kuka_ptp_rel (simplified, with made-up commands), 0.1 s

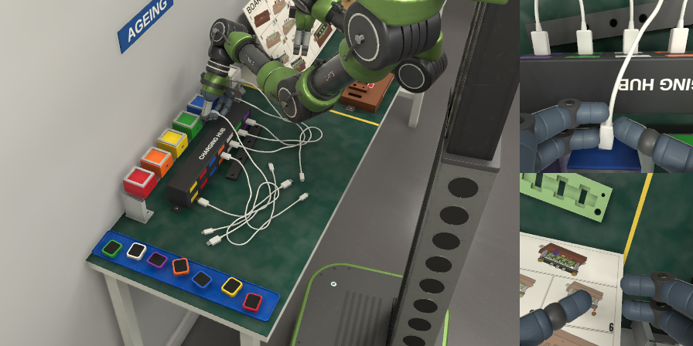R joints 21 -16 126 -32 -85 -123, 357 -386 157, 8 1 -100, -15 99 0, 22, tips 0 -20 130, 12 19 131, -12 19 130. L joints -43 31 58 -35 -104 -67, 519 -107 96, 1 -4 -100, 28 96 -4, 5, tips 0 13 129, 12 -6 131, -12 -11 130. Torso joints 777. Base. Camera 36 1174 1292, 19 -67 -72, -96 -27 0

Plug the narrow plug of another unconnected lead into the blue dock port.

L: GRIP(0.0)
L: SET_index({index_x 0.0, index_y 1.0, index_z -0.9})
